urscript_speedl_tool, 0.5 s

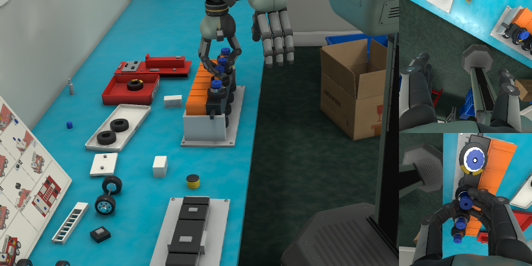R 9 642 1513, 0 100 0, -99 0 -11, 23, tips 0 -20 145, 23 13 146, 0 21 148, -23 13 146. L 112 490 1247, 0 100 0, -24 0 97, 126, tips 0 76 145, 23 -74 147, 0 -74 147, -23 -74 147. Base. Camera 808, -3 49 87, 100 7 0

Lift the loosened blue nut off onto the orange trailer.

speedl(in_tool([0.001, -0.001, -0.020, 0.00, 0.01, 0.69]), a=5) # right
rq_move(240) # right
set_thumb([0.000, 0.002, 0.000]) # right
set_index([0.000, 0.000, 0.000]) # right
set_middle([0.000, 0.000, 0.000]) # right
set_ring([0.000, 0.000, 0.000]) # right
speedl(in_tool([0.000, 0.000, 0.000, 0.00, 0.00, 0.00]), a=5) # left
rq_move(0) # left
set_thumb([0.000, 0.000, 0.000]) # left
set_index([0.000, 0.000, 0.000]) # left
set_middle([0.000, 0.000, 0.000]) # left
set_ring([0.000, 0.000, 0.000]) # left
set_base([0.000, 0.000, 0.000])
